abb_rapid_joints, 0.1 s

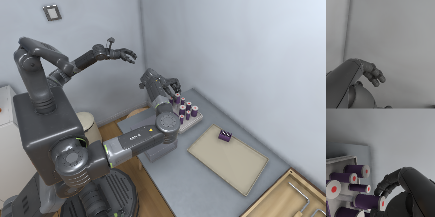R joints 95 9 -83 83 34 -88 28, 637 -18 151, 32 -55 -77, 87 50 0, 23, tips 15 27 124, 24 65 125, 6 66 125, -10 43 56, -22 42 51. L joints 40 64 -12 115 43 -64 100, 583 363 221, 62 -53 -57, -65 -76 0, 45, tips 15 -17 124, 24 -77 125, 6 -77 125, -10 -40 66, -21 -39 59. Torso joints 189. Base. Camera 118 -588 823, 42 56 -71, 80 -59 0
T_ROB_R: MoveAbsJ [95.4,9.4,-83.3,82.6,34.1,-87.9,27.7], vmax, fine, tool0;
T_ROB_R: g_MoveTo 23.1;
T_ROB_R: Set_thumb [15.2,27.3,124.4];
T_ROB_R: Set_index [23.8,64.8,125.3];
T_ROB_R: Set_middle [6.0,66.0,125.2];
T_ROB_R: Set_ring [-10.4,42.5,55.8];
T_ROB_R: Set_little [-22.1,41.6,50.8];
T_ROB_L: MoveAbsJ [39.5,63.8,-11.7,115.2,43.5,-64.2,100.0], vmax, fine, tool0;
T_ROB_L: g_MoveTo 45.0;
T_ROB_L: Set_thumb [14.6,-16.6,124.5];
T_ROB_L: Set_index [24.0,-76.7,125.4];
T_ROB_L: Set_middle [5.9,-76.6,125.3];
T_ROB_L: Set_ring [-10.1,-40.3,66.0];
T_ROB_L: Set_little [-21.5,-38.9,59.4];
Set_torso [189.3];
Set_base [0.0,0.0,0.0];

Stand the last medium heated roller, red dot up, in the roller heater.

T_ROB_R: MoveAbsJ [94.4,10.4,-81.7,82.8,35.5,-86.7,28.0], vmax, fine, tool0;
T_ROB_R: g_MoveTo 7.5;
T_ROB_R: Set_thumb [15.6,35.4,122.7];
T_ROB_R: Set_index [23.5,60.6,124.2];
T_ROB_R: Set_middle [5.8,62.8,123.9];
T_ROB_R: Set_ring [-10.6,42.7,55.6];
T_ROB_R: Set_little [-21.7,41.6,50.7];
T_ROB_L: g_MoveTo 44.6;
T_ROB_L: Set_index [23.9,-76.1,125.4];
T_ROB_L: Set_ring [-10.1,-40.3,66.1];
T_ROB_L: Set_little [-20.7,-39.1,58.9];
Set_base [-0.1,-0.1,0.0];
